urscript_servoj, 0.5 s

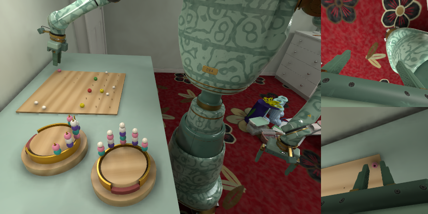R joints 7 79 -32 54 105 -56 41, 295 -759 883, 14 -21 -97, -84 -55 0, 27. L joints -36 35 -15 96 35 -57 37, 88 354 655, -1 1 -100, 0 -100 -1, 110. Torso joints 411. Base. Camera 803 160 1282, -72 -39 -57, -53 85 8
servoj([0.1285, 1.3827, -0.5512, 0.9389, 1.8381, -0.9691, 0.7127]) # right
rq_move(193) # right
servoj([-0.6233, 0.6147, -0.2637, 1.6776, 0.6187, -0.9995, 0.6414]) # left
rq_move(0) # left
set_torso([0.411])
set_base([0.000, 0.000, 0.0000])

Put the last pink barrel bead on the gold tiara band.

servoj([0.1912, 1.2886, -0.5529, 0.8466, 1.7718, -0.9690, 0.6711]) # right
set_base([0.000, 0.000, 0.0003])
